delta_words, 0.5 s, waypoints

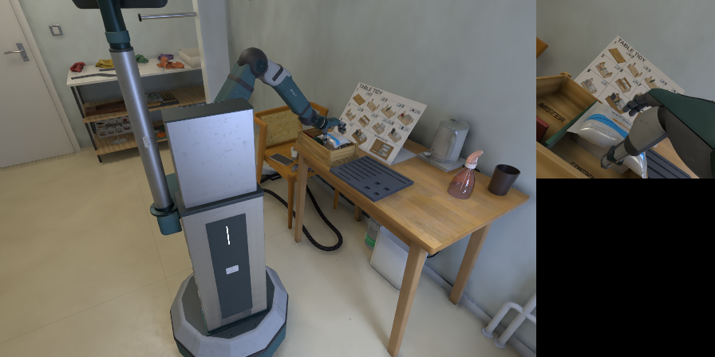R 303 621 1286, 27 92 27, 83 -37 43, 84, tips 15 -3 125, 24 94 125, 6 97 125. Base. Camera 1475, -1 56 83, 100 2 0

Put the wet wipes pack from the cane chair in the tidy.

R left 15 up 5 near 7 tipaway 15 tipright 22 close 14t500506499i500490500m500491500 B500500500
